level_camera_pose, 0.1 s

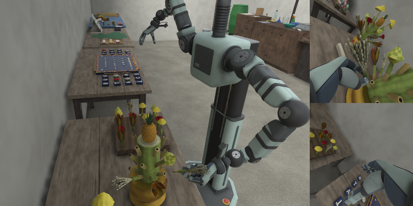R -37 354 1526, 0 100 0, -90 0 -43, 81, tips 13 -10 103, 18 89 104, 3 90 105, -11 90 102. L 129 614 598, -96 4 27, 23 -40 89, 2, tips 13 -28 104, 13 -47 105, 5 -38 53, -8 -36 47. Base. Camera 1513, 1 47 88, 100 -3 0
R491589631500600500410500457081t500500500i500500500m500500500r500500500 L532653400404504527523460589002t500500500i500500500m500500500r500500500 B500500500

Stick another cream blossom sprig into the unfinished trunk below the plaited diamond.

R491589632500600500410500457081 L529651396402504520516455588000t501491497i501509497m500501501
